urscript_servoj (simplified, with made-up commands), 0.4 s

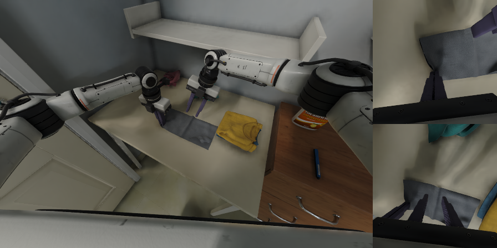R joints 89 8 -102 53 -71 71 -119, 578 -5 865, -2 26 -96, -34 -91 -24, 42. L joints 72 29 -79 79 74 -84 23, 542 148 816, 5 -6 -100, -43 -90 3, 3. Torso joints 347. Base. Head 3 52. Camera 145 4 1310, 62 3 -78, 5 -100 0
right: servoj([1.5595, 0.1448, -1.7750, 0.9324, -1.2399, 1.2329, -2.0696])
right: rq_move(172)
left: servoj([1.2515, 0.5078, -1.3828, 1.3782, 1.2965, -1.4730, 0.4011])
left: rq_move(250)
set_torso([0.347])
set_base([0.000, 0.000, 0.0000])
set_head([0.0527, 0.8991])

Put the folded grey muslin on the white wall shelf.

right: servoj([1.5597, 0.1439, -1.7751, 0.9316, -1.2401, 1.2333, -2.0692])
left: servoj([1.2110, 0.6202, -1.3987, 1.6246, 1.1216, -1.3622, 0.5580])
left: rq_move(255)
set_base([0.000, 0.000, 0.0005])
set_head([0.0544, 0.8979])
